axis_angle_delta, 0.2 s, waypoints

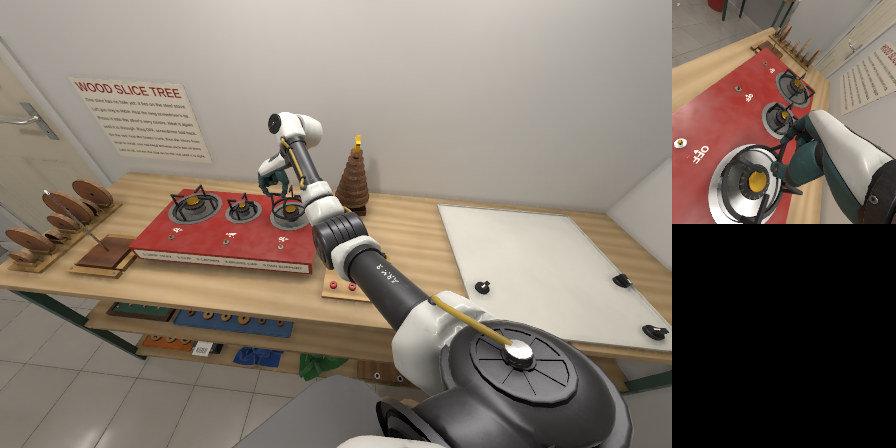R 667 -249 166, -1 -1 -100, 64 77 -1, 18, tips 16 25 124, 16 70 125, 7 45 62, -10 42 56, -22 41 51. Base. Head -36 41. Camera 93 -53 611, 57 -43 -70, -58 -81 4

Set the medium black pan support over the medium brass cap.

position: 0.0 -0.3 -2.0; rotation: -0.76 0.63 -0.16 0.4; gripper: 0.2; thumb: 0.2 2.4 -0.7; index: 0.2 -2.3 -0.7; middle: 0.0 0.0 0.0; ring: -0.1 0.0 0.0; little: 0.1 -0.1 0.1
base: 0.0 0.0 0.0
